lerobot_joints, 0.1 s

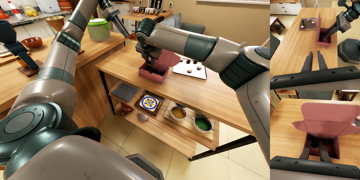R joints 97 -15 -84 77 -118 89 91, 641 265 100, 54 10 -83, 2 -99 -11, 32. L joints 88 55 -47 61 -76 107 -56, 679 469 214, 20 -58 -79, -94 -33 0, 20. Torso joints 537. Base. Camera 122 46 441, 57 37 -74, 54 -84 0
{"right_j1.pos": 97.0, "right_j2.pos": -14.6, "right_j3.pos": -84.5, "right_j4.pos": 76.6, "right_j5.pos": -117.7, "right_j6.pos": 89.3, "right_j7.pos": 91.0, "right_grip.pos": 25, "left_j1.pos": 87.7, "left_j2.pos": 55.0, "left_j3.pos": -47.1, "left_j4.pos": 61.1, "left_j5.pos": -76.3, "left_j6.pos": 106.8, "left_j7.pos": -55.7, "left_grip.pos": 16, "t1.pos": 537.0, "forward.pos": 0.0, "left.pos": 0.0, "turn_left.pos": 0.0}

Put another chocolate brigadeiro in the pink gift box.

{"right_j1.pos": 96.6, "right_j2.pos": -14.7, "right_j3.pos": -84.8, "right_j4.pos": 76.4, "right_j5.pos": -117.9, "right_j6.pos": 89.1, "right_j7.pos": 91.0, "right_grip.pos": 23, "left_j1.pos": 87.7, "left_j2.pos": 55.0, "left_j3.pos": -47.1, "left_j4.pos": 61.1, "left_j5.pos": -76.3, "left_j6.pos": 106.8, "left_j7.pos": -55.7, "left_grip.pos": 16, "t1.pos": 536.9, "forward.pos": 0.0, "left.pos": -0.1, "turn_left.pos": 0.0}
